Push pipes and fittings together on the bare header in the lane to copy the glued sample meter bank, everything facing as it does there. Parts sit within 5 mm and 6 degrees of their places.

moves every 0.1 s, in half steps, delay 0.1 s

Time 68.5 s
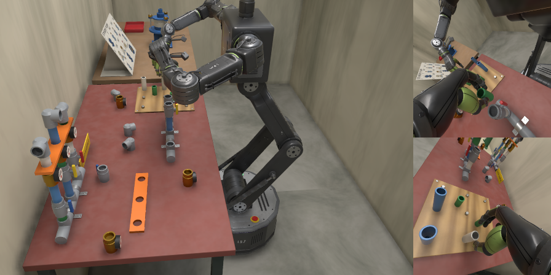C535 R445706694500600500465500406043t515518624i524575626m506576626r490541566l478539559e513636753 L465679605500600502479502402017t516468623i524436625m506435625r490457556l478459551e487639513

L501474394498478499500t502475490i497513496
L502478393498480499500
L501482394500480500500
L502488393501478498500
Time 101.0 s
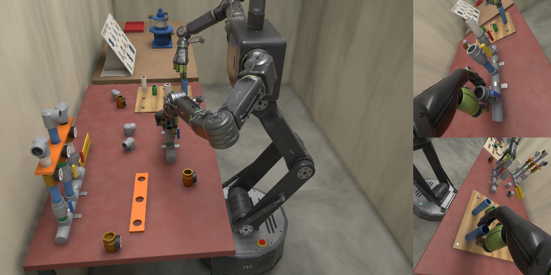C535 R473711698500600500490500400020t516531623i523566625m506566624r490540565l479539558e536626717 L466705547500600500551500414039t515479624i524425626m506424625r490457556l478458551e513644459

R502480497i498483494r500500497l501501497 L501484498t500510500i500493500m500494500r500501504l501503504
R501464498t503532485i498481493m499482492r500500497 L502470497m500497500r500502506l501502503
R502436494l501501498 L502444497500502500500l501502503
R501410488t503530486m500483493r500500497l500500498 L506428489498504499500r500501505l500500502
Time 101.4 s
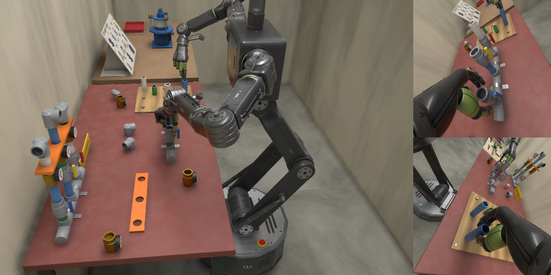C535 R473706697500600500490500400017t516533623i524565625m505565624r490540561l479540555e537625717 L466700547500600500551500414056t515488624i524418626m506417625r490459562l479461556e513643459

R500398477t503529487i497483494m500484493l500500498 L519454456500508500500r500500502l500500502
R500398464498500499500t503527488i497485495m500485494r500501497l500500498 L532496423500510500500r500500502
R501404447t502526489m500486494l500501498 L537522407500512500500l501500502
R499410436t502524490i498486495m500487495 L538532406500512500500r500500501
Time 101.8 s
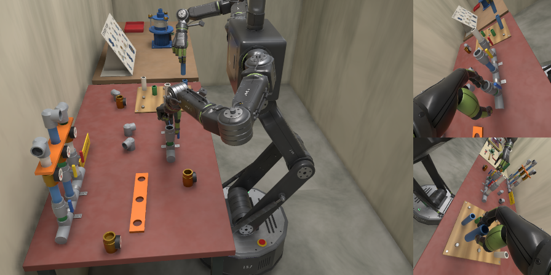C535 R473685692500600500490500400017t516533623i523565625m505564624r490540558l479541553e543622717 L471693536500600500545500411057t515489624i524418626m506417625r490460565l478461558e522638454

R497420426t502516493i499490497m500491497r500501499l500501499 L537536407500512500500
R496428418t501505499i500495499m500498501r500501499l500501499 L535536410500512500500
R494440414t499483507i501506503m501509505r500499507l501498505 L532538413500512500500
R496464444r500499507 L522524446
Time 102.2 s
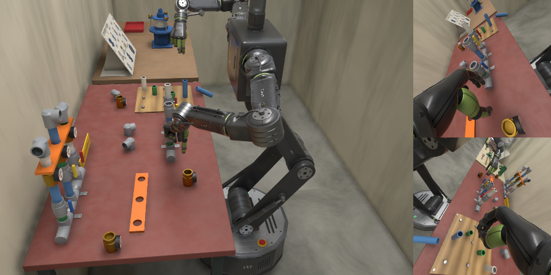C535 R472668675500600500490500400000t517548618i523556623m505553621r490542557l478542551e543622717 L479701516500600500537500407057t515489624i524418626m506417625r490460566l479461559e542635450

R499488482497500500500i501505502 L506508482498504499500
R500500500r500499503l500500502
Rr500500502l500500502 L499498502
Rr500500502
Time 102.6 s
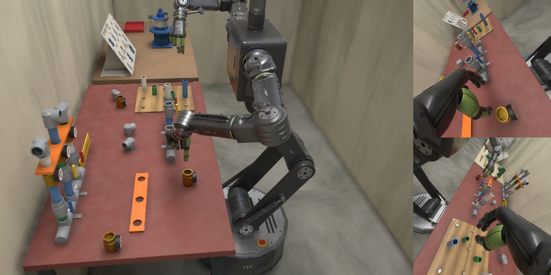C535 R472665670500600499490499400015t515532624i524562626m506562625r490540564l479540557e541622717 L481704511500600500534500406057t515489624i524418626m506417625r490460566l479461559e546634449

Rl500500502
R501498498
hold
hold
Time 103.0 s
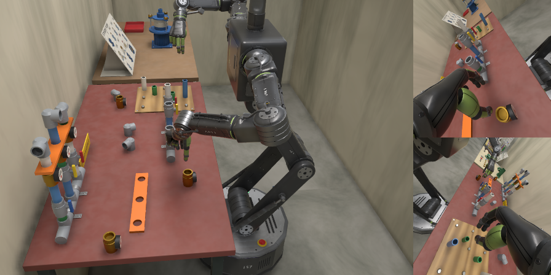C535 R472665670500600499490499400016t515532624i524562626m506562625r490540566l479539559e541622717 L481704511500600499534499406057t515489624i524418626m506417625r490460566l479461559e546633449

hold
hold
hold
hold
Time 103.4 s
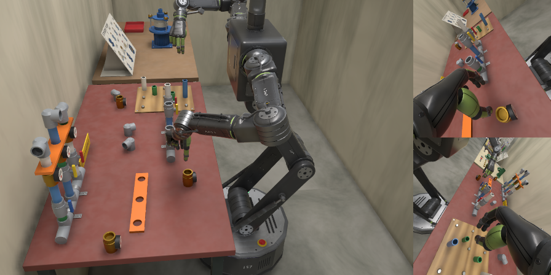C535 R472665670500600499490499400016t515532624i524562626m506562625r490540566l479540559e541622717 L481704511500600499534499406057t515489624i524418626m506417625r490460566l479461559e546633449

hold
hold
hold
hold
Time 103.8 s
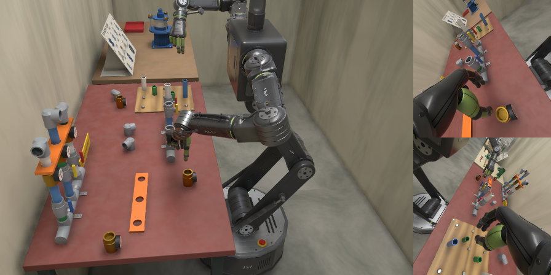C535 R472665670500600499490499400016t515532624i524562626m506562625r490540566l479540559e541622717 L481704511500600499534499406057t515489624i524418626m506417625r490460566l479461559e546633449

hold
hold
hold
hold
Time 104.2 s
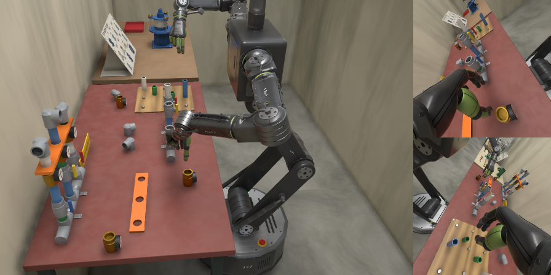C535 R472665670500600499490499400016t515532624i524562626m506562625r490540566l479540559e541622717 L481704511500600499534499406057t515489624i524418626m506417625r490460566l479461559e546633449

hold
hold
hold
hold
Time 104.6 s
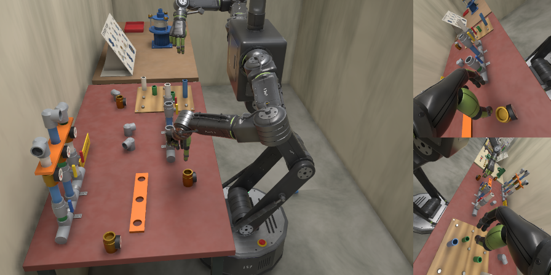C535 R472665670500600499490499400016t515532624i524562626m506562625r490540566l479540559e541622717 L481704511500600499534499406057t515489624i524418626m506417625r490460566l479461559e546633449

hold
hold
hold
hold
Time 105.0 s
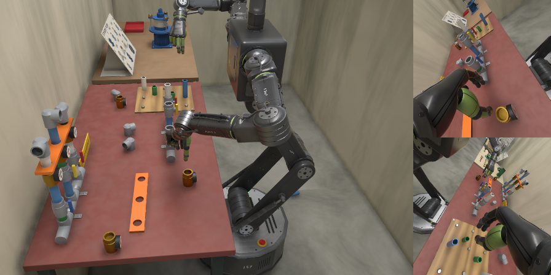C535 R472665670500600499490499400016t515532624i524562626m506562625r490540566l479540559e541622717 L481704511500600499534499406057t515489624i524418626m506417625r490460566l479461559e546633449

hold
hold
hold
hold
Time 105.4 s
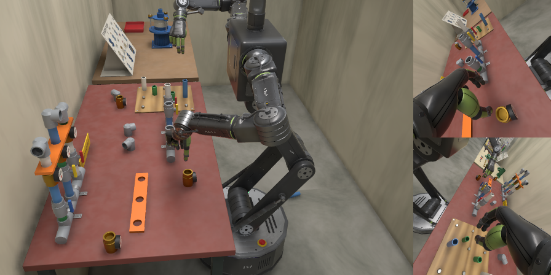C535 R472665670500600499490499400016t515532624i524562626m506562625r490540566l479540559e541622717 L481704511500600499534499406057t515489624i524418626m506417625r490460566l479461559e546633449

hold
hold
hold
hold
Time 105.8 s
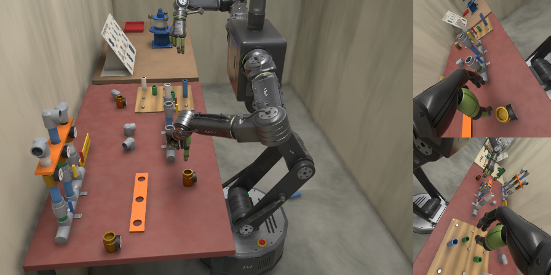C535 R472665670500600499490499400016t515532624i524562626m506562625r490540566l479540559e541622717 L481704511500600499534499406057t515489624i524418626m506417625r490460566l479461559e546633449

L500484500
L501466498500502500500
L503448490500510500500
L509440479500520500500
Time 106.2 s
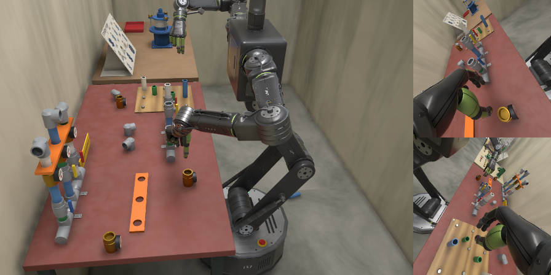C535 R472665670500600499490499400016t515532624i524562626m506562625r490540566l479540559e541622717 L481699511500600499533499406057t515489624i524418626m506417625r490460566l479461559e547633449

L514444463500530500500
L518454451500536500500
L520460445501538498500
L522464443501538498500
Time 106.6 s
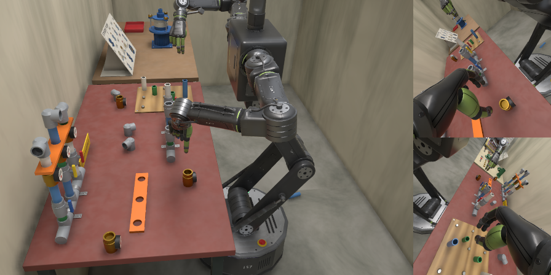C535 R472665670500600499490499400016t515532624i524562626m506562625r490540566l479540559e541622717 L484687503500600499511499401057t515489624i524418626m506417625r490460566l479461559e551630449

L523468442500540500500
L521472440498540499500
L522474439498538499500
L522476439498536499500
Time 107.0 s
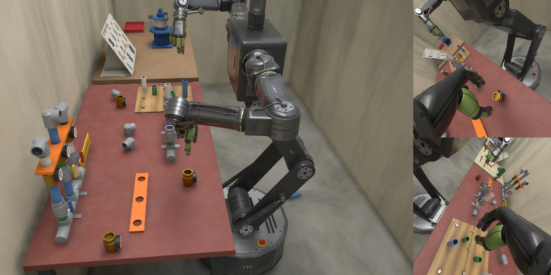C535 R472665670500600499490499400016t515532624i524562626m506562625r490540566l479540559e541622717 L489681490500600500482500402057t515489624i524418626m506417625r490460566l479461559e553629449

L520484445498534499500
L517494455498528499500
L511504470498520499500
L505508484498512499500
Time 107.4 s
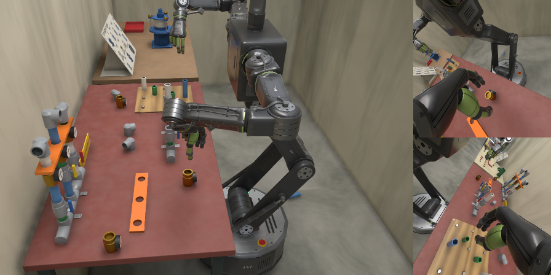C535 R472665670500600499490499400016t515532624i524562626m506562625r490540566l479540559e541622717 L494678479499600500460499408057t515489624i524418626m506417625r490460566l479461559e553629449

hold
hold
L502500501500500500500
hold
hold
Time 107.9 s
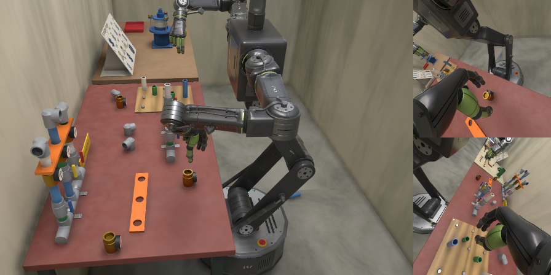C535 R472665670500600499490499400016t515532624i524562626m506562625r490540566l479540559e541622717 L494679478500600499456499410057t515489624i524418626m506417625r490460566l479461559e552629449

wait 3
L499500502
hold
hold
L500498500
hold
hold
B495501498
B487502494
B477504490
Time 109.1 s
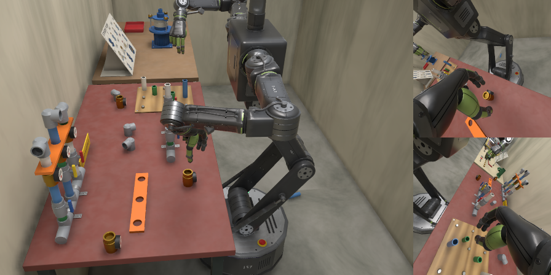C535 R472665670500600499490499401016t515532624i524562626m506562625r490540566l479540559e542622717 L494679478500600499456499410057t515489624i524418626m506417625r490460566l479461559e553629449

B468506487
B459507484
B452508481
B447510478
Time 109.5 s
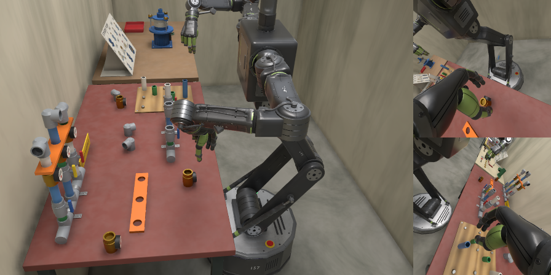C535 R489665672500600499486499401016t515532624i524562626m506562625r490540566l479540559e561622716 L503679480500600499453499412057t515489624i524418626m506417625r490460566l479461559e561629448

B443511476
B439511475
B437511474
B437511474
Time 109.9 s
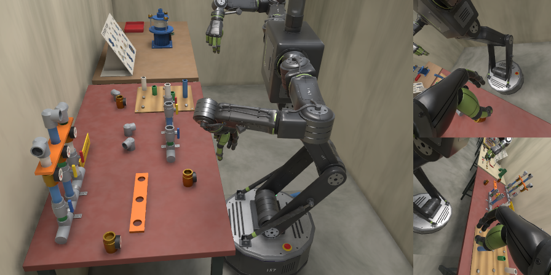C535 R520665674500600499479499402016t515532624i524562626m506562625r490540566l479540559e595622713 L521679481500600499447499415057t515489624i524418626m506417625r490460566l479461559e576629446

B439511475
B442511476
B446510478
B452509480
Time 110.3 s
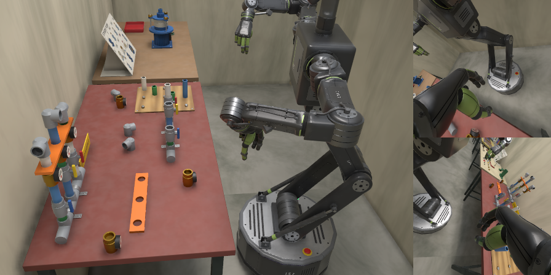C535 R555665674499600499472499404016t515532624i524562626m506562625r490540566l479540559e631622707 L541679481499600499440499420057t515489624i524418626m506417625r490460566l479461559e592629442

B459508483
B466506486
B475504490
B484502493
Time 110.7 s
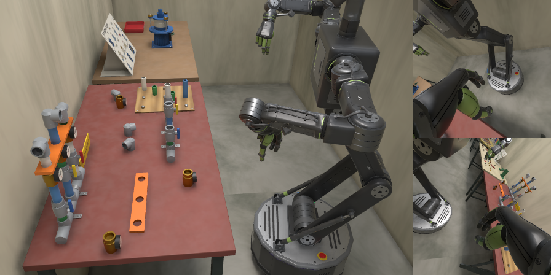C535 R579665671499600499467499406016t515532624i524562626m506562625r490540566l479540559e656622701 L554679480499600500436499423057t515489624i524418626m506417625r490460566l479461559e603629438

hold
hold
hold
hold
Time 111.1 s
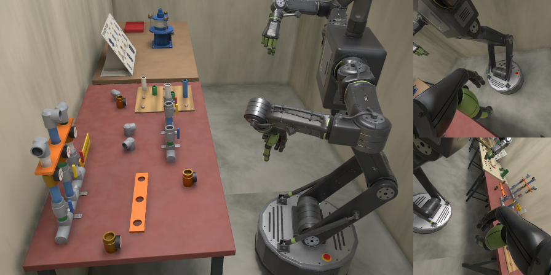C535 R584665671499600499465499406016t515532624i524562626m506562625r490540566l479540559e662623699 L557679480500600499435499424057t515489624i524418626m506417625r490460566l479461559e605629438

hold
hold
R499506504502504497500t500488500i500512500m500512500 L505498504500494500500
R491516508506506492500t500485500i500515500m500515500 L503498510500488500500
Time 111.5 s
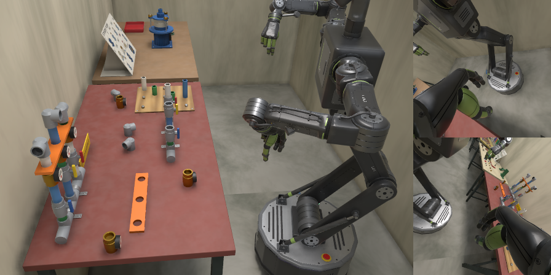C535 R583665671499600499466499406016t515532624i524562626m506562625r490540566l479540559e662622699 L557679480500600499435499424057t515489624i524418626m506417625r490460566l479461559e606629438

R483530515511512489500 L504498521500480500500
R478542521515518484500 L506498528500470500500
R473552525518524481500 L509498530500466500500
R473556525519526482500 L511498531500464500500
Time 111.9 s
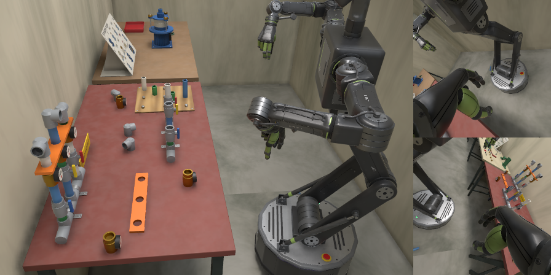C535 R581672675508599506458509410044t515517624i524577626m506577625r490540566l479540559e657624701 L557679484500600499447499415057t515489624i524418626m506417625r490460566l479461559e609629437

R473560525519526485500 L510498533502462501500
R473562525521528486500 L510498533502462501500
R473564522520528488500 L510498533501462498500
R475566519519530489500 L510498533501462498500
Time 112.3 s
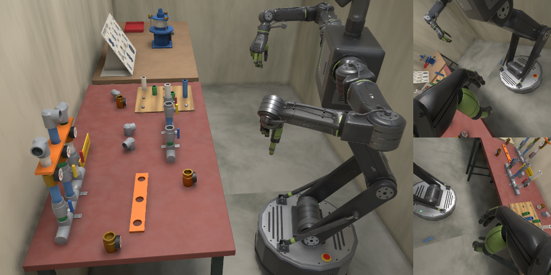C535 R575685681524596517443528423046t515517624i524577626m506577625r490540566l479540559e648628703 L559679491500600499473499404057t515489624i524418626m506417625r490460566l479461559e615627436

R476570517519532492500 L508498532502464501500
R476572514519532495500 L509498530502464501500
R480574512516532495500 L509498527500468500500
R484574510515532497500 L508498522500474500500
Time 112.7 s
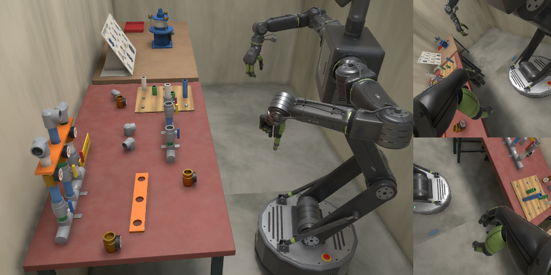C535 R570700685535591523429542443046t515517624i524577626m506577625r490540566l479540559e640634703 L561679498500600500501500400057t515489624i524418626m506417625r490460566l479461559e621625436

R487578510516532500500 L506498515502482501500
R489578507517534501500 L503498510502490501500
R495578503514534501500 L502500504500496500500
R498578503513534503500
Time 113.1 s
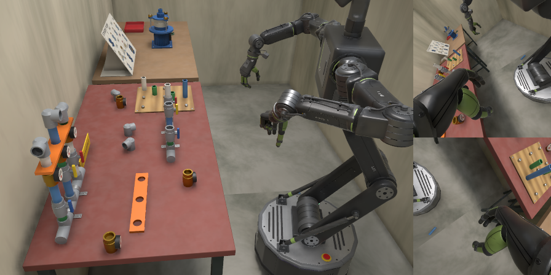C535 R567717687543587523419549468046t515517624i524577626m506577625r490540566l479540559e634640702 L562679502500600500516500401057t515489624i524418626m506417625r490460566l479461559e624623436

R505580504513534505500
R510578500513534505500e485526493
R517578501511534506500e488526493
R520578500512536507500e492530491
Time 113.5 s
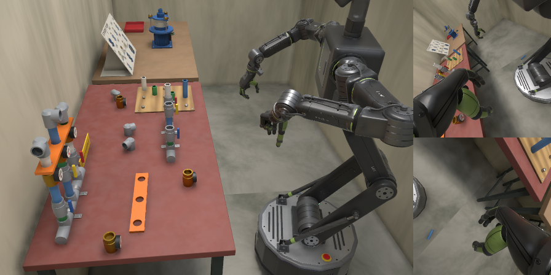C535 R568735688547586520413549495046t515517624i524577626m506577625r490540566l479540559e630647701 L562679502500600500516500401057t515489624i524418626m506417625r490460566l479461559e624623436

R528578499512536507500
R534576499512534507500
R538574500511534509500
R544572499511534509500
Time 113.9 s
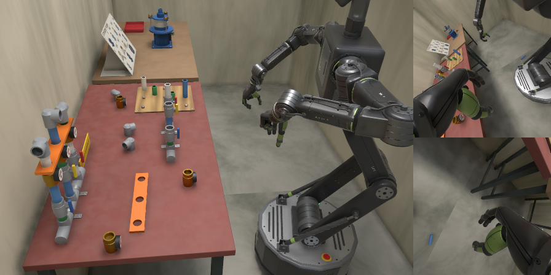C535 R574752688547587516413544522046t515517624i524577626m506577625r490540566l479540559e629654699 L562679502500600500516500401057t515489624i524418626m506417625r490460566l479461559e624623436

R554570499511536509500
R561568497513536510500
R568566497514534508500
R575562498514534508500
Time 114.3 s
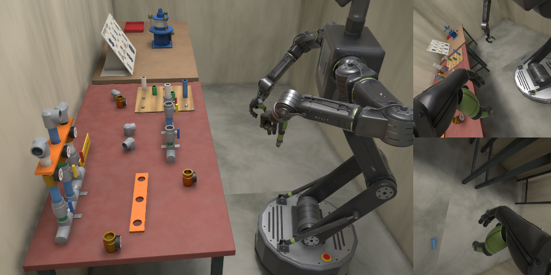C535 R585768688545589511419535548046t515517624i524577626m506577625r490540566l479540559e632662696 L562679502500600500516500401057t515489624i524418626m506417625r490460566l479461559e624623436

R584558497514534508500e519534485
R592556496514532508500e521532483
R595548495517530508500
R599542496517528508500
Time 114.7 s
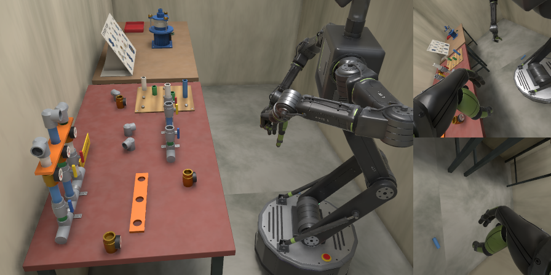C535 R603781687542590510432524569046t515517624i524577626m506577625r490540566l479540559e636670692 L562679502500600500516500401057t515489624i524418626m506417625r490460566l479461559e624623436

R602536493515526507500
R603528492515524507500
R603522492515522507500
R603516492513520505500e531518483
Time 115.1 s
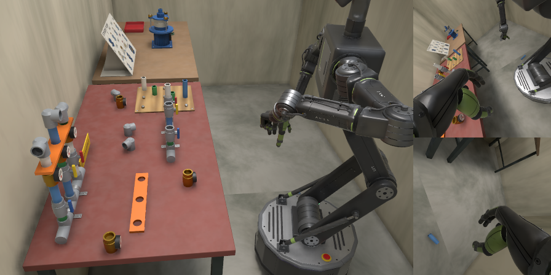C535 R625789686539591513446511583046t515517624i524577626m506577625r490540566l479540559e644676688 L562679502500600500516500401057t515489624i524418626m506417625r490460566l479461559e624623436

R590510492512516504500
R572506493509512502500
R551502494507508501500
R530500498504506501500
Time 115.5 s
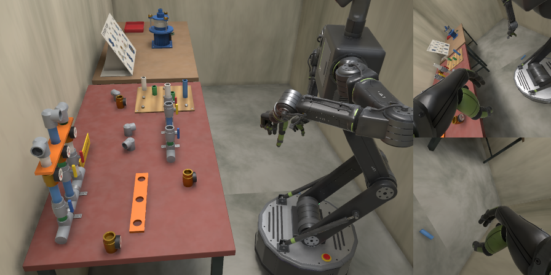C535 R644792684537592516456502590046t515517624i524577626m506577625r490540566l479540559e651679684 L563679502500600500516500401057t515489624i524418626m506417625r490460566l479461559e624623436

R513498500
hold
hold
hold
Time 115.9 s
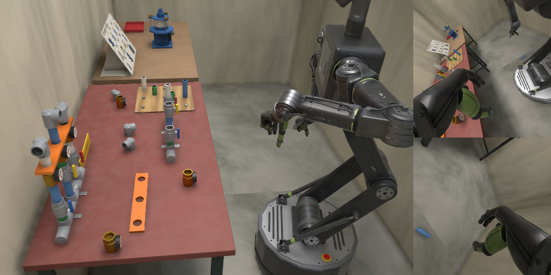C535 R648792684537591517458500591046t515517624i524577626m506577625r490540566l479540559e652680684 L563679502500600500516500401057t515489624i524418626m506417625r490460566l479461559e624623436

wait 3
R496502502 L497498500
hold
hold
L499500502
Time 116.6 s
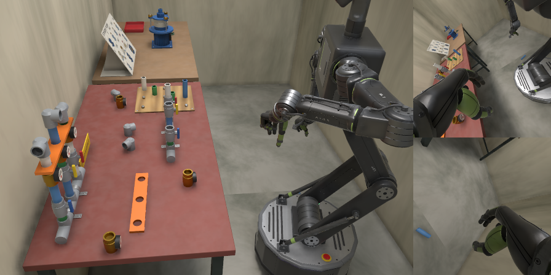C535 R648792685537591517458500591046t515517624i524577626m506577625r490540566l479540559e652680684 L562679502500600500516500401057t515489624i524418626m506417625r490460566l479461559e624623436

hold
L499500502
R500502500 L497502500e497508500
R500510500e497510500 L497508500e500516500
R500518500e497520500 L500518500e503520500
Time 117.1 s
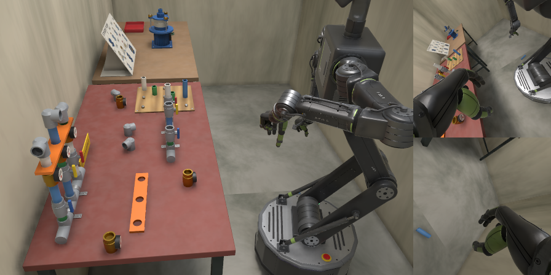C535 R648793684537591517458500591046t515517624i524577626m506577625r490540566l479540559e652680684 L562679502500600500516500401057t515489624i524418626m506417625r490460566l479461559e624624436

R499524502e499526502 L500526500e503526500
R500532500e500534500 L499532502e500536500
R500540500e500542497 L499540502e500540500
R500548500e499546494 L499548502e500540500
